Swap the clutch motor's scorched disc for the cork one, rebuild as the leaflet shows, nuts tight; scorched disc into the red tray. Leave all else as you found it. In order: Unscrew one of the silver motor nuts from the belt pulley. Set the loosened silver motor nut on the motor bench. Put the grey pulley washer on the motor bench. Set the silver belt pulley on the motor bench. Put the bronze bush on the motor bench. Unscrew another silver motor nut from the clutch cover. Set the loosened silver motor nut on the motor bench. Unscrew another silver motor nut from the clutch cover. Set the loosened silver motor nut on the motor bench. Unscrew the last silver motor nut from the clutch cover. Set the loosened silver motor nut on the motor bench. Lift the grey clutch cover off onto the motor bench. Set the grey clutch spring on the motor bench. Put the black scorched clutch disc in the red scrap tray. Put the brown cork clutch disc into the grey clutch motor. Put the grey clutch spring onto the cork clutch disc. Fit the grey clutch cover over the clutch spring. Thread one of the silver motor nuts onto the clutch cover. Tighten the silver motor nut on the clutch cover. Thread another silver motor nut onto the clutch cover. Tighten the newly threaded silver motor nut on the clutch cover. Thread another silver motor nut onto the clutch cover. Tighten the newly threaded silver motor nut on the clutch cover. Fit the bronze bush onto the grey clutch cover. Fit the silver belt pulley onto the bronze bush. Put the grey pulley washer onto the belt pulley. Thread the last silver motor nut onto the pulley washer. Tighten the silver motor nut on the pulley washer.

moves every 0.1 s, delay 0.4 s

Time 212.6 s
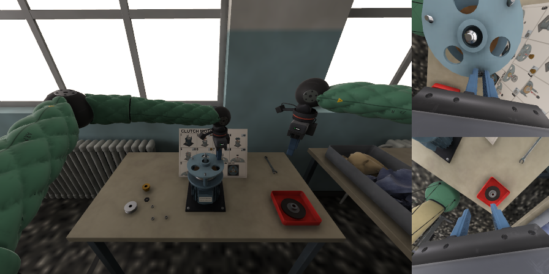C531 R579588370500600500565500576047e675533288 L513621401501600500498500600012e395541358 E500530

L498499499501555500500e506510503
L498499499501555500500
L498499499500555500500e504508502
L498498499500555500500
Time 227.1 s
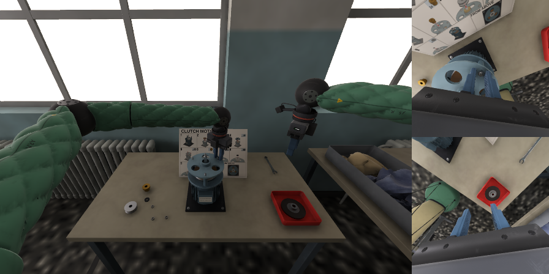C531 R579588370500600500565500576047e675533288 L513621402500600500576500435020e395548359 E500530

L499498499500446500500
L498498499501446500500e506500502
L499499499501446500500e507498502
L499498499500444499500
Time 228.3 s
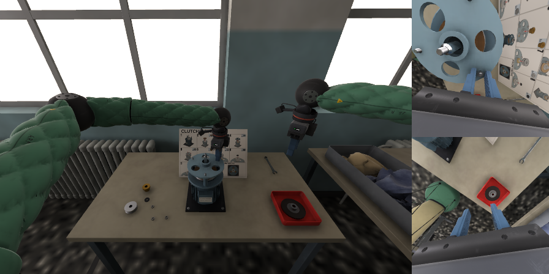C531 R579588370500600500565500576047e676533288 L513622401500600500535500594020e396543359 E500530

L499498499500445500500e507499502
L499498499500446500500e508496502
L499498499500445500500
L499498498500446500500e506497501
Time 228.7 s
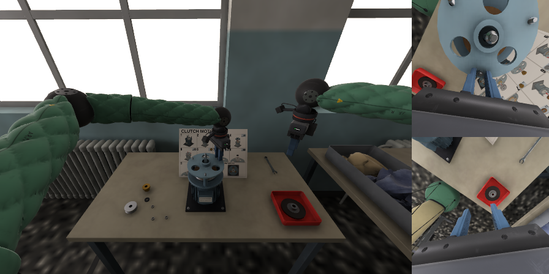C531 R579588370500600500565500576047e676533288 L513621402500600500445500584020e396539358 E500530

L499499498500449500480
L499498499500469499500
L499498499
L499499499500499500500
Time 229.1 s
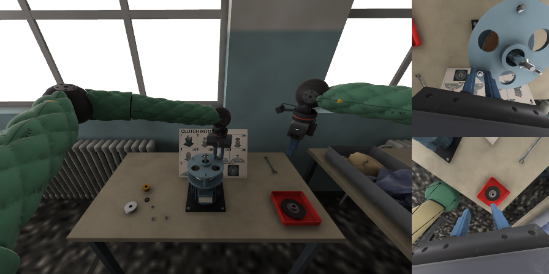C531 R579588370500600500565500576047e676533288 L513622402500600500401500515020e397537358 E500530

hold
hold
hold
hold
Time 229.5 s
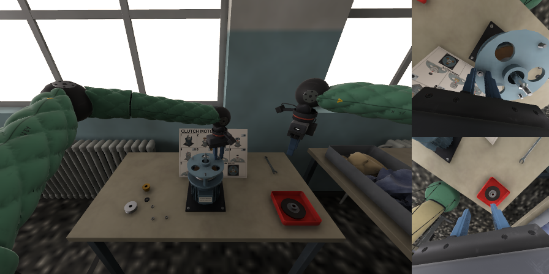C531 R579588370500600500565500576047e675533288 L513621402500600500406500466020e397535358 E500530

L498498498500504500500e506501502
L499498498500523500500e504504502
L499498498500543500500
L498498498500551500500e502514503
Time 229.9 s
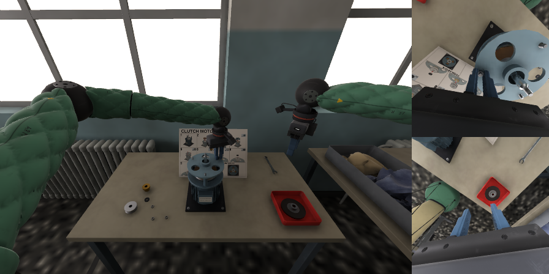C531 R579588370500600500565500576047e675533288 L513621402500600500406500466012e398535358 E500530

L498498498500553500500
L498498498500555500500e503513503
L498498498500554500500
L498498498500554500500e504511503
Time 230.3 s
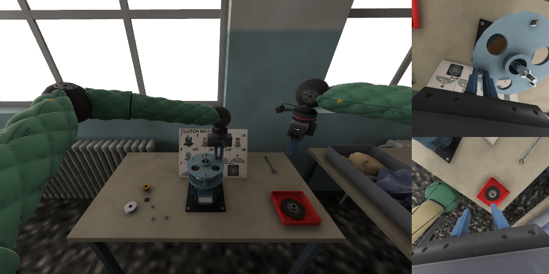C531 R579588370500600500565500576047e675533288 L513622401500600500400500509012e397536358 E500530

L498498498500555500500
L498498499500555501500e505511503
L498498499500554501500
L498498499500555500500e506509503
